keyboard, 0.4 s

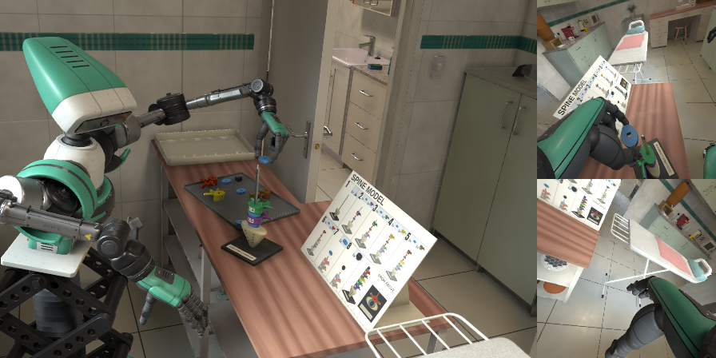R -140 731 889, 0 100 0, 100 0 2, 96, tips 15 -12 123, 21 106 124, 4 106 125, -13 107 122, -28 104 102. L 36 634 1557, -25 93 -28, -76 -1 65, 24, tips 16 -20 124, 15 -74 126, 6 -44 68, -10 -41 60, -21 -41 55. Base. Camera 958, 3 41 91, 100 -7 0

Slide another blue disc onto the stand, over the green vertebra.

L> a7 s6 x15
